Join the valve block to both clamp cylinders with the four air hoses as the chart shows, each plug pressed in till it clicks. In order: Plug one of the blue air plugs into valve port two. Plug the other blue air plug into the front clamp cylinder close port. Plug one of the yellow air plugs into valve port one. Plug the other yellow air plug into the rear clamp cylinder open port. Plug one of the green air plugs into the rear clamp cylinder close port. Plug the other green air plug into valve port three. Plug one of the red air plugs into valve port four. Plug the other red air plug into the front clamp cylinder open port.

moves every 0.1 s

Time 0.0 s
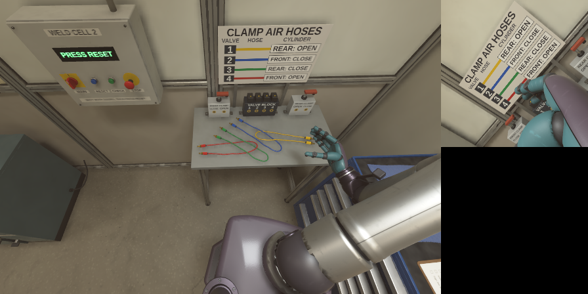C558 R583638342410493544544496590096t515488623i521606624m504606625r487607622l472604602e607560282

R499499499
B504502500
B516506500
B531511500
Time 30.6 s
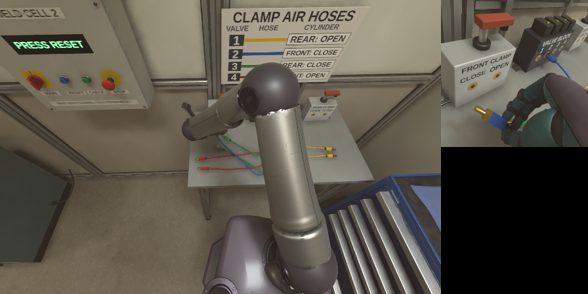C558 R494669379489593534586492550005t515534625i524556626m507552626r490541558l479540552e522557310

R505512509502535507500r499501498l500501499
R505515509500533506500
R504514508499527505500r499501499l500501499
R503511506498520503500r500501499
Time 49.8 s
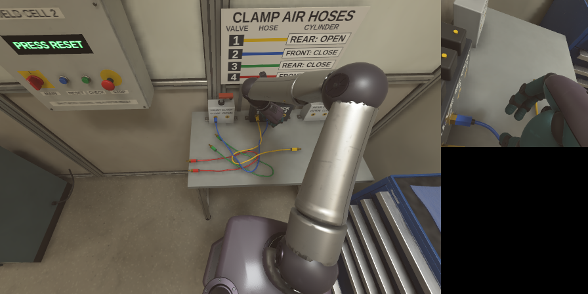C558 R557663387499597526595509471024t516527624i524566625m506567625r490540566l479539560e562560316

R526504469512537506500
R526507469510537507500
R527509469509538507500
R527511468507538508500
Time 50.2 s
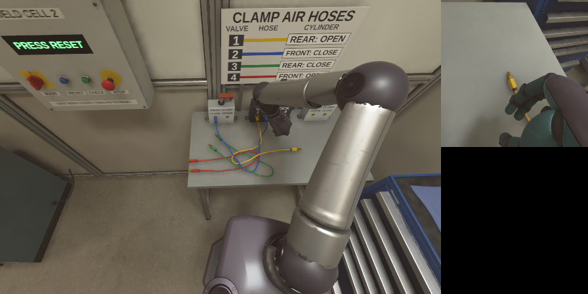C558 R566665378505593537575521437024t516527624i524566625m506567625r490540566l479539560e566557312

R526512468506538509500
R526514468505537510500
R526515469505537510500
R526516470504535510500
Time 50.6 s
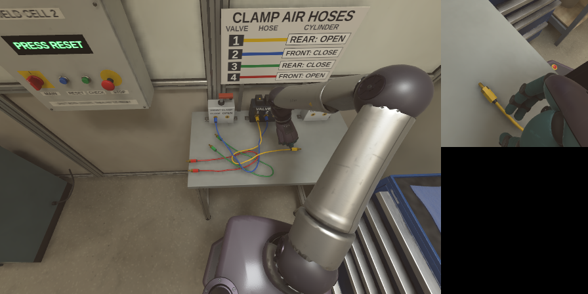C558 R574670368511591539540532414024t515527624i524566625m506567625r490540566l479539560e573556309

R524515473504532509500
R519513478503526507500
R514510483502519506500
R508505489501512504500
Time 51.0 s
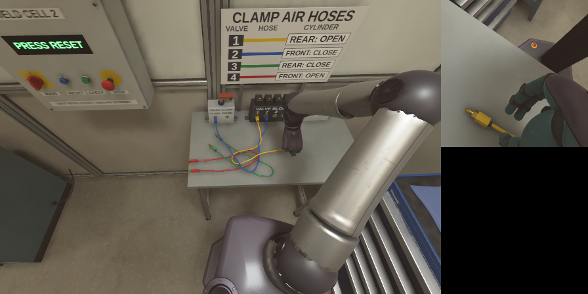C558 R580674362515591538513537408024t515527624i524566625m506567625r490540566l479539560e579556306

hold
R502500498
hold
hold
